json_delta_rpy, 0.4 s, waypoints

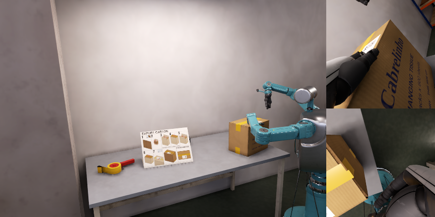R 480 -188 1146, -19 84 -51, -17 -54 -83, 5, tips 15 33 125, 16 61 126, 6 44 74. L 490 112 984, 10 -23 -97, -34 91 -25, 37, tips 55 -104 75, 27 -150 88, 10 -161 91. Base. Camera -192 1938 1607, 67 -71 -21, -73 -68 -5

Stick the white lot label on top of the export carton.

{"right": {"position": {"x": 2.2, "y": 0.6, "z": -0.8}, "rotation": {"roll": 0.0, "pitch": 0.1, "yaw": 0.0}, "thumb": {"thumb_x": -0.1, "thumb_y": 0.1, "thumb_z": 0.0}, "index": {"index_x": -0.1, "index_y": 0.5, "index_z": 0.0}, "middle": {"middle_x": -0.1, "middle_y": -0.1, "middle_z": -0.5}}, "left": {"position": {"x": 1.4, "y": 8.1, "z": 9.0}, "rotation": {"roll": 4.6, "pitch": 3.0, "yaw": 1.1}, "grip": 0.18, "thumb": {"thumb_x": 0.1, "thumb_y": -0.5, "thumb_z": 0.3}, "index": {"index_x": -1.1, "index_y": 8.1, "index_z": 11.2}, "middle": {"middle_x": -10.5, "middle_y": 29.9, "middle_z": 28.5}}, "base": {"forward": 0.0, "left": -0.1, "turn_left": 0.0}}
